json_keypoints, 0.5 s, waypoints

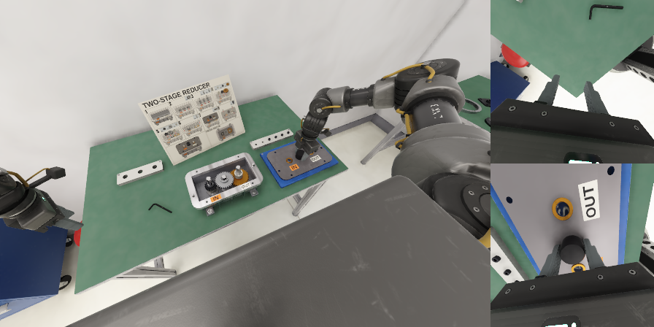R 464 -463 38, 0 -1 -100, -100 -4 0, 42. L 430 380 192, 0 -1 -100, -85 -53 0, 48. Base. Camera 116 -27 668, 53 -22 -82, -38 -92 0
{"right": {"points": [464.5, -462.1, 157.6, 495.1, -462.0, 37.5, 433.3, -464.2, 37.7]}, "left": {"points": [429.9, 380.6, 312.2, 401.1, 362.0, 192.3, 458.3, 397.8, 192.0]}, "base": [0.0, 0.0, 0.000]}

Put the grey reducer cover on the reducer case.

{"right": {"points": [464.9, -461.8, 190.0, 490.6, -461.8, 70.0, 438.7, -463.6, 70.1]}, "left": {"points": [429.1, 378.9, 311.6, 401.0, 361.4, 191.5, 458.2, 397.3, 191.8]}, "base": [0.5, 0.0, 0.000]}
